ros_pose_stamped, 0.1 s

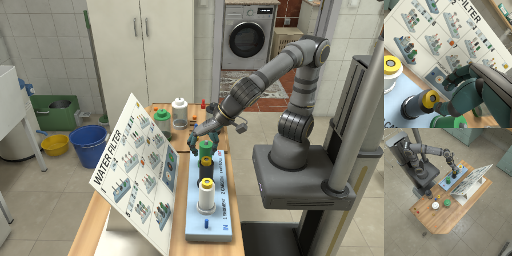R 389 205 160, -1 2 -100, 100 -5 -1, 34, tips 12 16 105, 20 62 105, 5 63 105. Base. Camera 408 883 684, 2 -84 -55, -100 -2 0
pose: {position: {x: 0.3889, y: 0.2047, z: 0.1601}, orientation: {x: -0.725, y: -0.688, z: -0.001, w: 0.010}}
gripper: {position: 0.0341}
thumb: {thumb_x: 0.0124, thumb_y: 0.0161, thumb_z: 0.1046}
index: {index_x: 0.0203, index_y: 0.0624, index_z: 0.1055}
middle: {middle_x: 0.0048, middle_y: 0.0633, middle_z: 0.1048}
base: {forward: 0.0000, left: 0.0000, turn_left: 0.000}

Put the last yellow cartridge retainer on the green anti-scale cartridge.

pose: {position: {x: 0.4251, y: 0.1582, z: 0.1643}, orientation: {x: -0.737, y: -0.676, z: -0.002, w: 0.009}}
gripper: {position: 0.0412}
thumb: {thumb_x: 0.0124, thumb_y: 0.0121, thumb_z: 0.1046}
index: {index_x: 0.0203, index_y: 0.0664, index_z: 0.1054}
middle: {middle_x: 0.0053, middle_y: 0.0665, middle_z: 0.1048}
base: {forward: 0.0000, left: -0.0001, turn_left: 0.000}
